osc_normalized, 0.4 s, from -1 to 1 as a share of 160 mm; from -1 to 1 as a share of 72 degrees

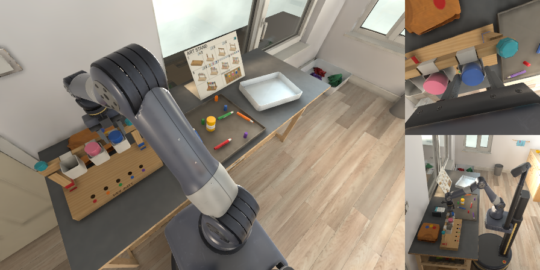R 533 198 230, -14 -2 -99, 13 -99 0, 58. Base. Camera 5 116 784, 51 -31 -80, -52 -86 0

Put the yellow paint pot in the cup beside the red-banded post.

[-0.005, -0.042, 0.182, 0.000, 0.000, 0.000, -0.05, 0.000, 0.000, 0.000]
